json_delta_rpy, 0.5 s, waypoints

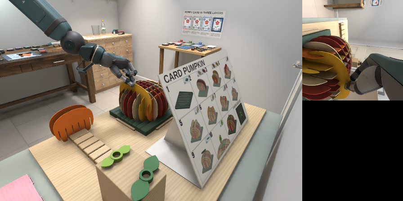R 124 -788 1007, -45 -61 -65, 76 -65 8, 0, tips 16 40 125, 17 52 126, 6 44 66. Base. Camera -455 -863 1246, 88 1 -47, 2 -100 1

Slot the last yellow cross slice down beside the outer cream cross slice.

{"arm": {"position": {"x": -0.5, "y": -0.2, "z": -17.0}, "rotation": {"roll": -0.6, "pitch": -0.1, "yaw": 0.0}, "thumb": {"thumb_x": 1.4, "thumb_y": 7.3, "thumb_z": -2.2}, "index": {"index_x": 0.7, "index_y": -5.2, "index_z": -1.8}, "middle": {"middle_x": 0.0, "middle_y": 0.0, "middle_z": 0.8}}, "base": {"forward": -0.3, "left": 0.0, "turn_left": 0.0}}
